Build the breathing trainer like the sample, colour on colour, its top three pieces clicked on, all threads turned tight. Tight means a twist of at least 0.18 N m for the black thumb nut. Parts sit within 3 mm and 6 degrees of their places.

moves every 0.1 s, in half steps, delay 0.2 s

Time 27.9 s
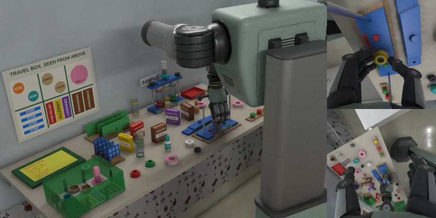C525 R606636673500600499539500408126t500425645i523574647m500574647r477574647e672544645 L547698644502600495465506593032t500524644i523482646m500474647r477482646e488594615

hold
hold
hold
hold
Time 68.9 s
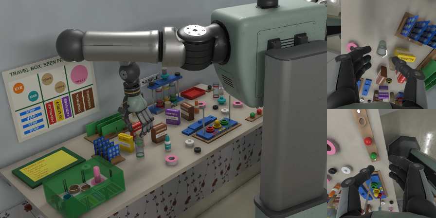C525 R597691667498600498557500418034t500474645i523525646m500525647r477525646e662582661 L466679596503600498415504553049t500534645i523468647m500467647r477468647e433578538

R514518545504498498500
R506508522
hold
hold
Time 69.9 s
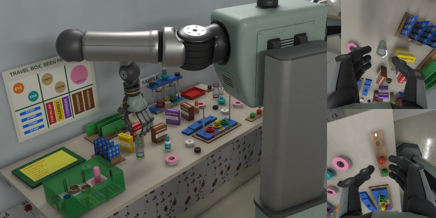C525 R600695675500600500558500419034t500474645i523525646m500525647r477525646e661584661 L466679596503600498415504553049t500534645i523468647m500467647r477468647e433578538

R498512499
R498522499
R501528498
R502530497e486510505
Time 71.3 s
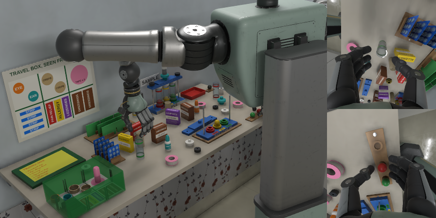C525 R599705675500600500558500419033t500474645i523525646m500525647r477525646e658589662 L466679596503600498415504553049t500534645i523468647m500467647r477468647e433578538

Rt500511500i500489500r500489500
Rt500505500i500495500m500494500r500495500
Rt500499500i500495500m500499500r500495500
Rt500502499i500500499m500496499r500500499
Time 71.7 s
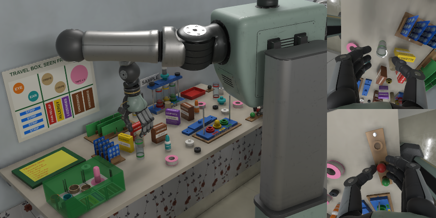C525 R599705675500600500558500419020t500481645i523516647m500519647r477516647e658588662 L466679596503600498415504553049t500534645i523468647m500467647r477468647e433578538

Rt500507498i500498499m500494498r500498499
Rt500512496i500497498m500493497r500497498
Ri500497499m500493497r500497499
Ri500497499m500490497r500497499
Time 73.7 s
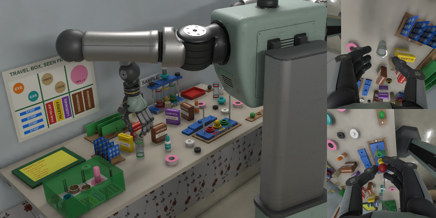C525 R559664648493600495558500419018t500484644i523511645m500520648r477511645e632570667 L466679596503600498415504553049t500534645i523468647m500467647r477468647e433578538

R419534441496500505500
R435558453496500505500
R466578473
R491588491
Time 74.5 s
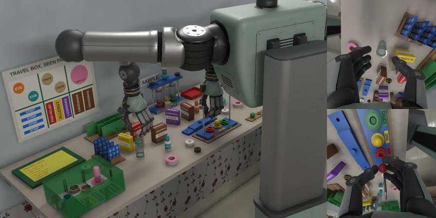C525 R539691634489599491558499419018t500484644i523511645m500520648r477511645e609588666 L466679596503600498415504553049t500534645i523468647m500467647r477468647e433578538

R501520498e498512499
Ri500499500m500486495r500499500
hold
hold
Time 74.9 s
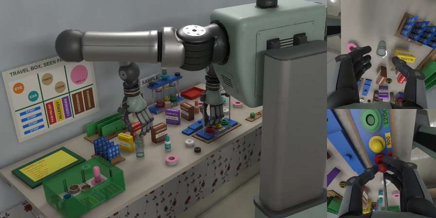C525 R539696634489599492558500419018t500484644i523510645m500520648r477510645e608591665 L466679596504600498415504553049t500534645i523468647m500467647r477468647e433578538

hold
hold
hold
hold
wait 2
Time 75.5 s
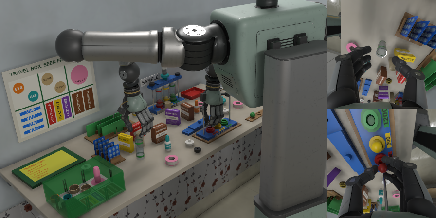C525 R539696634489599492558500419018t500484644i523510645m500520647r477510645e608591665 L466679596504600498415504553049t500534645i523468647m500467647r477468647e433578538

R503500500
R503500502
R504502505
R504504505
R504506501
R503506500
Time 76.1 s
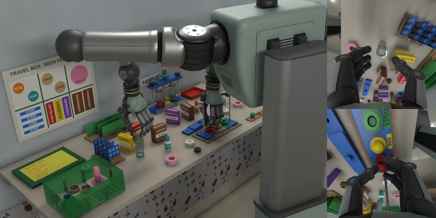C525 R539697635489599492559500419018t500484644i523510645m500520647r477510645e608591666 L466679596504600498415504553049t500534645i523468647m500467647r477468647e433578538

R501506498
R502506497
R504506498
R503506500
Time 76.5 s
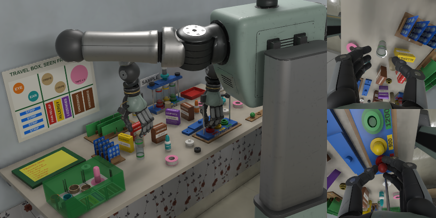C525 R539699635489599492558500419018t500484644i523510645m500520647r477510645e608592665 L466679596503600498415504553049t500534645i523468647m500467647r477468647e433578538

R503506500
hold
hold
hold
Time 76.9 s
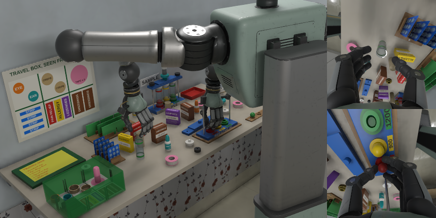C525 R539700635489599492558500419018t500484645i523510645m500520647r477510645e608593665 L466679596503600498415504553049t500534645i523468647m500467647r477468647e433578538

hold
R503500500
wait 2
Rt500505498m500488496
R503498500t500502499m500496499
Rt500499500m500501500
Ri500501500r500501500
Rt500499500i500502500m500501500r500502500
Rt500499500
Rt500497500i500504500m500502500r500504500
Rt500493500i500509501m500506499r500509501
Rt500492500i500511501m500506499r500511501
Rt500493500i500510501m500504499r500510501
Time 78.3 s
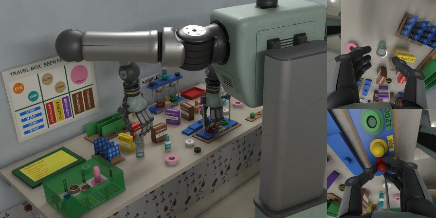C525 R539700635489599492558500419025t500480645i523514645m500524647r477514645e608593665 L466679596503600498415504553049t500534645i523468647m500467647r477468647e433578538

R503496500i500507501m500500499r500507501
R503492500m500498500
R503480500
R504462498
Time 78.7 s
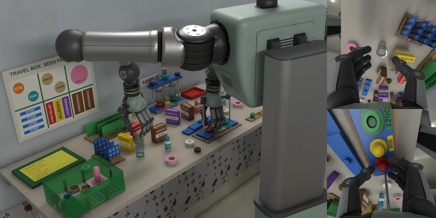C525 R539699635489599492558500419035t500474645i523524646m500527646r477524646e608593665 L466679596503600498415504553049t500534645i523468647m500467647r477468647e433578538

R504430498
R506406499
R521398495
R543410492501500498500e535436503
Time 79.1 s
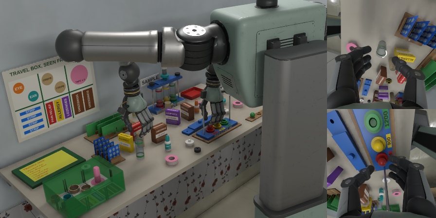C525 R539688636489599492558500419034t500474645i523525646m500525647r477525646e611584666 L466679596504600498415504553049t500534645i523468647m500467647r477468647e433578538

R575458493502500497500e555464506
R601504497504500495500
R610532508504500495500
R610540523504500495500
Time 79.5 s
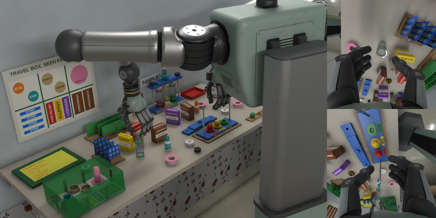C525 R551674634490599493558500419034t500473645i523525646m500525647r477525646e623577668 L466679596504600498415504553049t500534645i523468647m500467647r477468647e433579538

R601544539503500492500
R592546554503500492500e577516492
R578544569505500494500e567510489
R566540583506500495500
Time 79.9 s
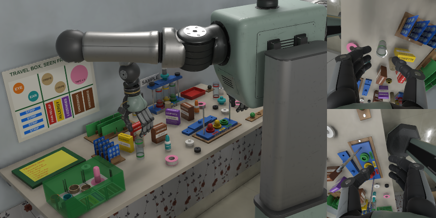C525 R574683641495600496558500419034t500473645i523525646m500525647r477525646e642581667 L466679596503600498415504553049t500534645i523468647m500467647r477468647e433578538

R552536582504500495500
R538528577502500497500
R526522563502500497500
R517514545504500498500
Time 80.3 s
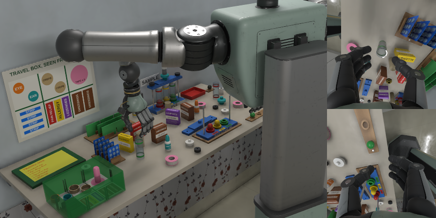C525 R587692658499600498558499419034t500473645i523525646m500525647r477525646e653583664 L466679596503600498415504553049t500534645i523468647m500467647r477468647e433578538

R509506521
R502500504
hold
hold
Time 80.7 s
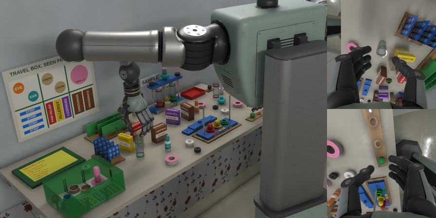C525 R591695667500600500558500419034t500473645i523525646m500525647r477525646e654584664 L466679596503600498415504553049t500534645i523468647m500467647r477468647e433578538

hold
hold
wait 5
R500504497
R498512496
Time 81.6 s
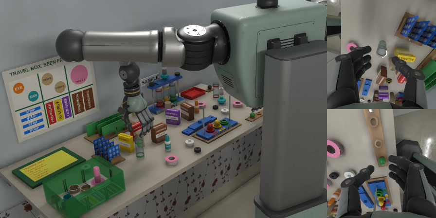C525 R591695667500600500558500419034t500473645i523525646m500525647r477525646e654584664 L466679596503600498415504553049t500534645i523468647m500467647r477468647e433578538

R500520497
R501528498
R502530497
R503526500500500500500
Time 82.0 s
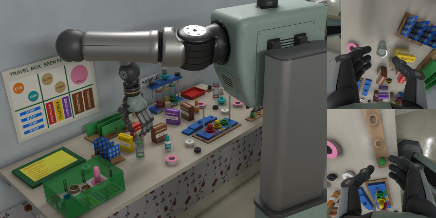C525 R590700666500600500558500419034t500473645i523525646m500525647r477525646e652587665 L466679596503600498415504553049t500534645i523468647m500467647r477468647e433578538

R503520500
R501514498e486506502
Re490498503
R502502497
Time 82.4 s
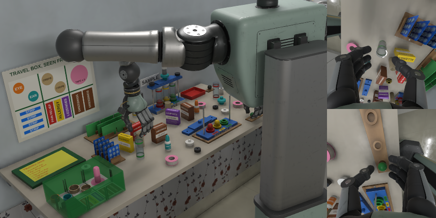C525 R590705666500600500558500419034t500473645i523525646m500525647r477525646e650589665 L466679596503600498415504553049t500534645i523468647m500467647r477468647e433578538

hold
hold
Rt500501500i500499500m500498500r500499500
Rt500505500i500495500m500495500r500495500
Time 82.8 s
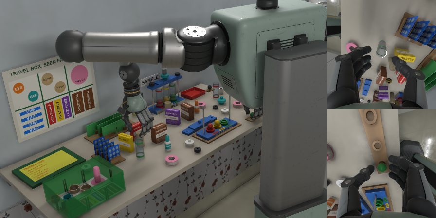C525 R590705666500600500558500419034t500474645i523525646m500525647r477525646e650589665 L466679596503600498415504553049t500534645i523468647m500467647r477468647e433579538

Rt500508500i500492500m500491500r500492500
Rt500511500i500490500m500489500r500490500
Rt500503500i500499500m500498500r500499500
R501498498t500506498i500498499m500497499r500498499
Rt500509496i500498498m500494497r500498498
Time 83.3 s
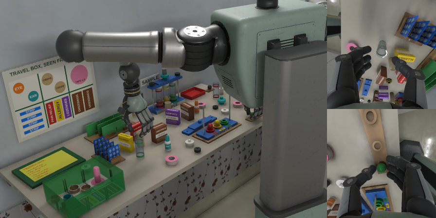C525 R590705666500600500558500419020t500480645i523517646m500518647r477517646e650589665 L466679596503600498415504553049t500534645i523468647m500467647r477468647e433579538

Ri500496499r500496499
Rt500508497i500496499m500492497r500496499
Rm500490497
R502494497t500506498
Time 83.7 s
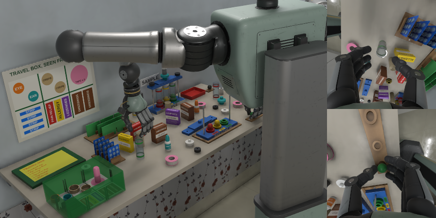C525 R590705666500600500558500419018t500483643i523515645m500520647r477515645e650589665 L466679596503600498415504553049t500534645i523468647m500467647r477468647e433579538

R500472490500498500500
R496446478
R488432449501494498500
R478428425502490497500
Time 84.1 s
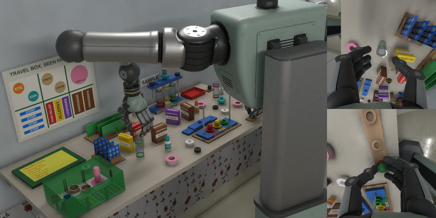C525 R590701665500600500559500419018t500484643i523513645m500520647r477513645e652586665 L466679596503600498415504553049t500534645i523468647m500467647r477468647e433579538

R460432419502486497500
R444436424502484497500
R426438446504482495500e396458511
R413440474502482494500e384442502
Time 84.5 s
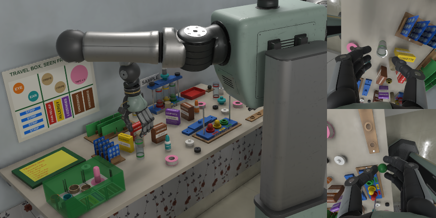C525 R581684648502600502567501426018t500484643i523513645m500520647r477513645e641579667 L466679596503600498415504553049t500534645i523468647m500467647r477468647e433579538

R403448501501482496500e390436492
R406468521501484498500e408460487
R435522522503490500500e435508495
R465570517502496501500
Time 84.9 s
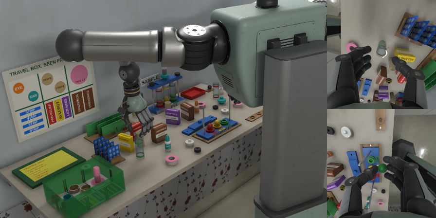C525 R563674647505600505575500434018t500484643i523513645m500520647r477513645e618567666 L466679596504600498415504553049t500534645i523468647m500467647r477468647e433578538

R490588510
R500582503e489570505
R504564498
R504544498
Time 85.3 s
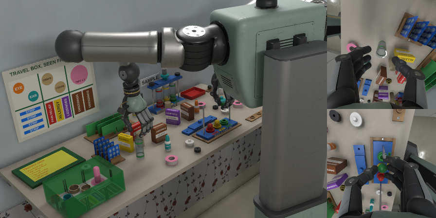C525 R555690650505600505577499437018t500484643i523513645m500520647r477513645e611580666 L466679596503600498415504553049t500534645i523468647m500467647r477468647e433578538

R501522498
hold
hold
Rt500505499m500489496
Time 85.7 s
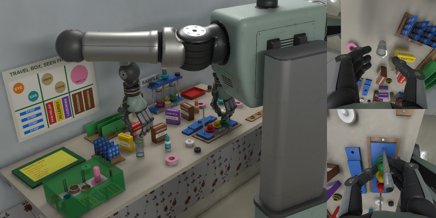C525 R555696650504600505577500437018t500484643i523513645m500520647r477513645e610584666 L466679596503600498415504553049t500534645i523468647m500467647r477468647e433578538

hold
hold
R504498498
R506498499
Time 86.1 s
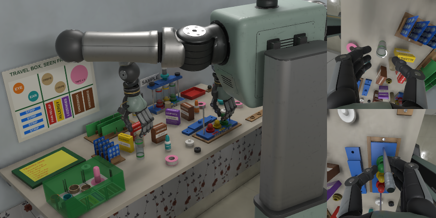C525 R555696650504600505577500437018t500483644i523513645m500519647r477513645e610584666 L466679596503600498415504553049t500534645i523468647m500467647r477468647e433578538

hold
hold
hold
hold
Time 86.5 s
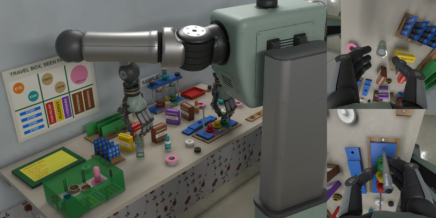C525 R556696650504600505577500437018t500483644i523513645m500519646r477513645e611584666 L466679596503600498415504553049t500534645i523468647m500467647r477468647e433578538

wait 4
R504500498
hold
R505504496
R504506498
R504506498
R503506500
R503506500
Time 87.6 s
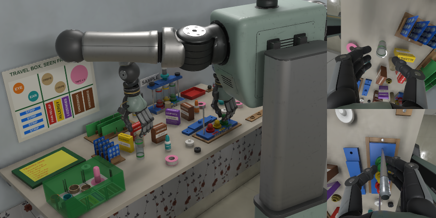C525 R556697650504600505577500437018t500483644i523513645m500519646r477513645e611585666 L466679596503600498415504553049t500534645i523468647m500467647r477468647e433578538

R503506500
R503506500
R501506498
R501504498
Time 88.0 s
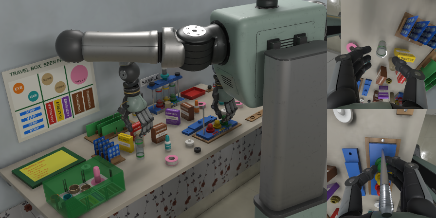C525 R556699650505600505577500437018t500483644i523513645m500519646r477513645e611586666 L466679596503600498415504553049t500534645i523468647m500467647r477468647e433578538

hold
hold
L502504497t500498500i500501500m500502500r500502500
L502510497m500501500r500501500
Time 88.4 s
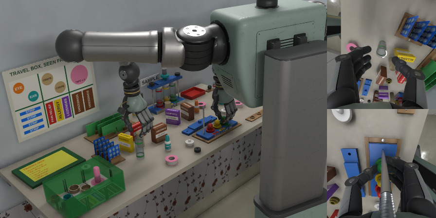C525 R556700650504600505577500437018t500483644i523513645m500519646r477513645e610587666 L466679596503600498415504553049t500534645i523468647m500467647r477468647e433578538

L501520498t500495499i500503499m500503499r500503499
L501528498t500498500i500502500m500502500r500502500
L503528500t500496500i500502500m500502500r500503500
L504526498t500500501r500501500
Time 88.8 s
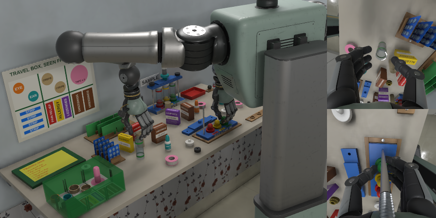C525 R556700650504600505577500437018t500483644i523513645m500519646r477513645e610587666 L466684596504600498415504553044t500531645i523470646m500469646r477470646e433580539

L504520498
L502514497t500501500r500499500
L503506500
L503502500
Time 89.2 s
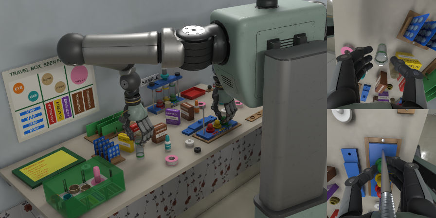C525 R556700650504600505577500437018t500483644i523513645m500519646r477513645e610587666 L466689596503600498415504553043t500531645i523471646m500470646r477471647e433582540

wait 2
Rt500505498m500492498 Lt500498500i500501500m500501500r500502500
Rt500502499m500497499 Lt500494500i500505500m500505500r500505500
Rt500499500m500501500 Lt500491500i500508500m500508500r500509500
Ri500501500r500501500 Lt500495500i500510500m500510500r500506500
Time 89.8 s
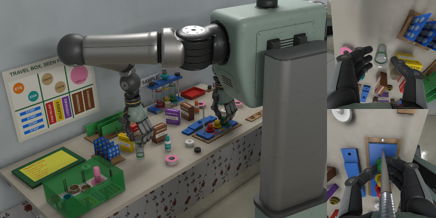C525 R556700650504600505577500437018t500483644i523513645m500519647r477513645e610587666 L466689596504600498415504553042t500531645i523471646m500471646r477471647e433582540

Rt500499500i500502500m500501500r500502500 Lt500495500i500504500m500505500r500505500
Rt500499500 Li500504500m500501500r500505500
Rt500496500i500504500m500503500r500504500 Lt500495499i500499500r500501500
Rt500492500i500508501m500506500r500508501 Lt500493498i500501499m500503499r500502499
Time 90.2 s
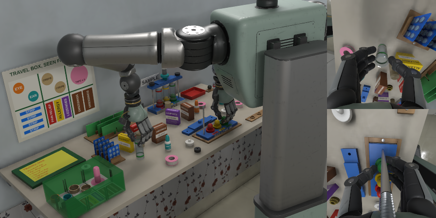C525 R556700650504600505577500437022t500481644i523514645m500521647r477514645e610587666 L466689596504600498415504553029t500525645i523480646m500478647r477479647e433582540

Rt500489501i500513502m500509500r500513502 Lt500491497i500502499m500506498r500502499
Ri500512502r500512502 Lm500507498
Rt500494500m500504500 Lt500492497i500504499m500509497r500503499
Lt500493498m500510498
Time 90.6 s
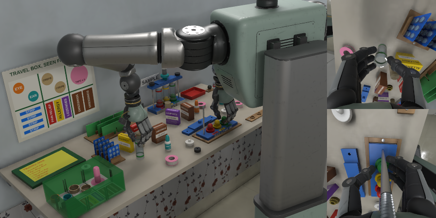C525 R556700650504600505577500437038t500472645i523525646m500528647r477525646e610587666 L466689596504600498415504553027t500521644i523481646m500476647r477482646e433582540

Rt500498500i500502500r500502500 Li500502500
hold
Lm500511497r500501500
R504496498
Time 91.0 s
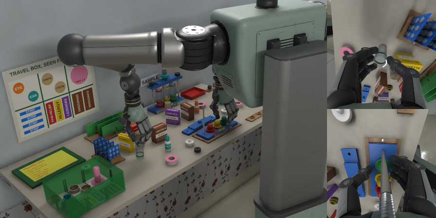C525 R556700650504600505577500437042t500469645i523529647m500530647r477529647e610587666 L466689596504600498415504553027t500520644i523484645m500476647r477484645e433582540

R504490498 L503494500
R504470501 L505476504
R505446504500502500500 L511456513
R512418511500506500500 L526438536500502500500e505468538
R519398521497512500500 L541428559500506500500e513458571
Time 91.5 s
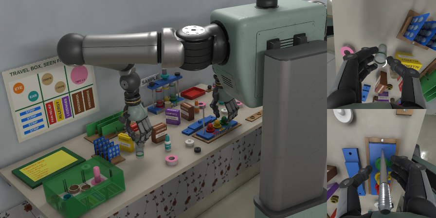C525 R556695650504600505577500437043t500469645i523529647m500530647r477529647e612583667 L466686596504600498415504553027t500520644i523484645m500476647r477484645e433580541

R526394532496516502500e554428500 L552428575500506500500
R532400541496520502500e555418493 L560436581500506500500
R538422560495532504500e559438491 L567450581500508500500
R541450579494544505500e568476495 L572466577500508500500
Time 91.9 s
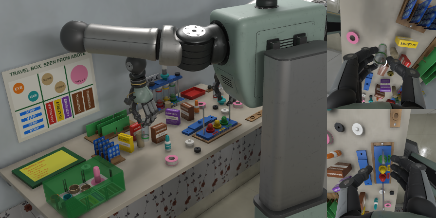C525 R560674656504600503570500429043t500469645i523529647m500530647r477529647e623566666 L475671610504600498417504556027t500520644i523484645m500476647r477484645e436571557

R541484597493552507500e564506500 L580482578500508500500
R537510606493556510500e550524502 L590494577500508500500
R527526609495558511500e529534504 L594502571500508500500
R513528608495558511500e512544507 L597504563500508500500
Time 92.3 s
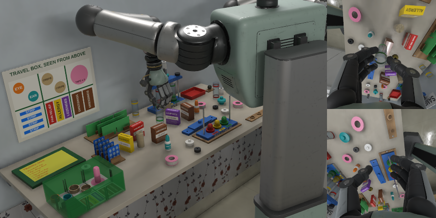C525 R569666677498600497537498407043t500469645i523529647m500530647r477529647e638565666 L494665630503600497421504561027t500520644i523484645m500476647r477484645e447567580

R498526605497558510500 L600504553501508498500e575498584
R485526603500558510500 L602506547501510498500e584488578
R471526600502556511500 L603506538503510500500e584494571
R461526598502554511500 L609504534503508500500e588506566
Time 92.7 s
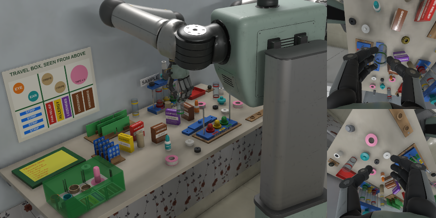C525 R570672699490599497499496400043t500469645i523529647m500530647r477529647e637574667 L514666641503600496425505566027t500520644i523484645m500476647r477484645e464566599

R455524586503548510500 L612506527500508500500e588512559
R454522573504542508500 L611506521500508500500e593512553
R460516552502532507500 L601510514501506498500i500501500m500512497
R469508532504522505500 L584518507501506498500
